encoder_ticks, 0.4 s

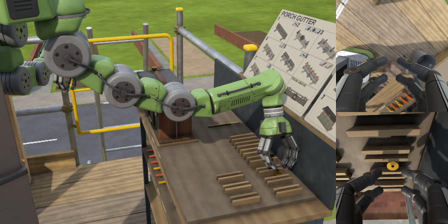R joints 31 50 5 45 113 123 134, 538 -594 70, -22 -35 -91, 85 -53 0, 34, tips 19 -25 147, 18 25 146, -18 25 146, -18 -25 146. L joints 40 -10 77 44 123 144 -87, 420 478 88, 0 0 -100, 99 17 0, 15, tips 18 15 146, 18 -16 146, -18 -16 146, -18 15 147. Torso joints 735. Base. Camera -339 -980 685, 64 64 -43, 70 -72 -2
2403,2614,2106,2563,3330,3452,3568,34,19,-25,147,18,25,146,-18,25,146,-18,-25,146,2504,1939,2922,2549,3447,3690,1054,15,18,15,146,18,-16,146,-18,-16,146,-18,15,147,735,0,0,2048

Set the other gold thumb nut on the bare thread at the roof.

2412,2643,2055,2527,3383,3364,3634,33,18,-23,147,18,25,146,-18,25,146,-18,-25,147,2504,1939,2922,2549,3447,3690,1054,15,18,15,146,18,-16,147,-18,-16,147,-18,16,147,735,0,0,2048
